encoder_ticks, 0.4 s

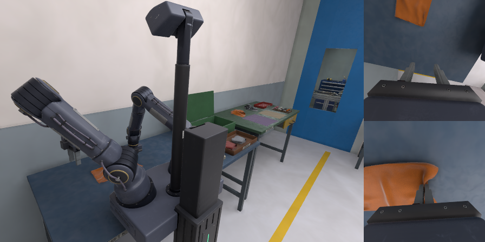R joints -36 70 -41 94 39 34 -14, 488 -98 814, 1 4 -100, -6 -100 -4, 3. L joints 48 23 53 113 -44 62 -52, 393 270 1011, 0 0 -100, -99 -16 0, 50. Torso joints 570. Base. Camera -515 498 1523, 65 -68 -33, -71 -70 6
1636,2839,1583,3119,2495,2439,1884,3,2593,2308,2655,3339,1546,2756,1452,50,570,0,0,2048

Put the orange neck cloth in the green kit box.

1588,2820,1541,3125,2491,2486,1900,4,2593,2308,2655,3340,1545,2755,1452,50,571,0,0,2048
